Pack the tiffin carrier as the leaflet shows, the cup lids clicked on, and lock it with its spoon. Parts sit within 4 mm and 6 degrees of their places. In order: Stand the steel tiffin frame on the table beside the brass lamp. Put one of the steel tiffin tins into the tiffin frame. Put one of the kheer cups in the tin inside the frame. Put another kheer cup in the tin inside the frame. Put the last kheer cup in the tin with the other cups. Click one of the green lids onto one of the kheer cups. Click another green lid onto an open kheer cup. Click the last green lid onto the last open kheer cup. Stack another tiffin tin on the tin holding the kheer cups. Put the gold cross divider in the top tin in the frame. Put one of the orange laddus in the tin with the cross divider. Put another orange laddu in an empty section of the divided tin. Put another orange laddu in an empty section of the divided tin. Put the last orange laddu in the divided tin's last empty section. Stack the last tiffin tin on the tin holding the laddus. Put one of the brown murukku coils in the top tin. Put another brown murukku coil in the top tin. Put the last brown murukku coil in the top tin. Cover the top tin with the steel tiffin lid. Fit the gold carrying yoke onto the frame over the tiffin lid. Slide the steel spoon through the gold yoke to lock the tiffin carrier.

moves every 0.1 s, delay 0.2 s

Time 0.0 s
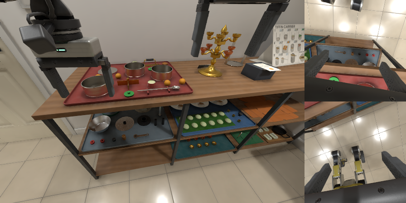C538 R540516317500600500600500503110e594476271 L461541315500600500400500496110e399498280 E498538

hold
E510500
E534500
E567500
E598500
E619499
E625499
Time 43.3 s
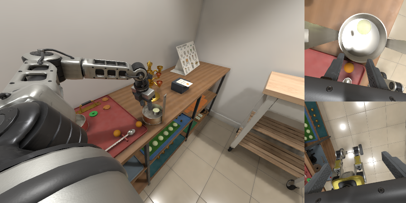C537 R589516263500600500571500429110e593476192 L489599370510599511573500432048e419531334 E545538

L440504503496521505500
L439504503496521506500
L439504503497522506500e481510475
L439504503497522506500e484510477
L439504504498522506500e486507478
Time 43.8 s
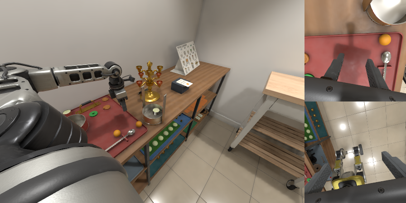C537 R589516263500600500571500429110e593476192 L456601371503600501541500409048e405537319 E545538

L438504504499522507500e488504480
L438504504499522507500e490503482
L439504505499521507500e492503484
L439504505500521507500
L439503505501522506500
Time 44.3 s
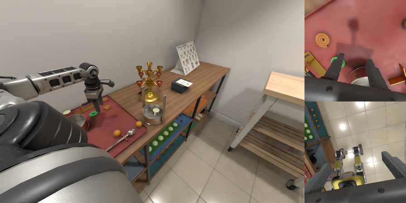C537 R589516263500600500571500429110e593476192 L422603374491600500501500400048e399540308 E545538

L439503505501522506500
L439503506501522507500e496500490
L440504506502521507500e497503491
L443504506503521506500e497502492
L452503505503518505500e498501495
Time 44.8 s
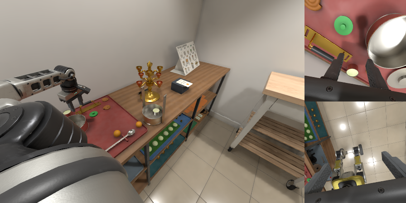C537 R589516263500600500571500429110e593476192 L388605377481598507461499408048e396540301 E545538

L465501504502513503500e500502498
L480501503501508502500
L492501502
L499500501
hold
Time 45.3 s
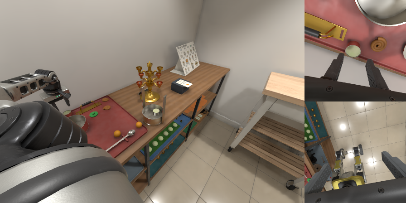C537 R589517263500600500571500429110e593476192 L371607378478597514443499418048e396541300 E545538

hold
L498511504501500500508
L495522508
L494526509
L496526506
L498521503
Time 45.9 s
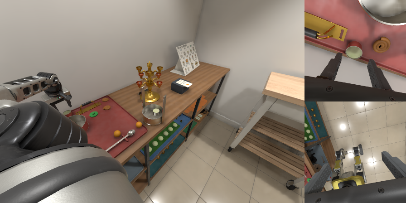C537 R589517263500600500571500429110e593476192 L370613380478596515443500418056e398543305 E545538

L500515501
L500508500e501506501
hold
hold
hold
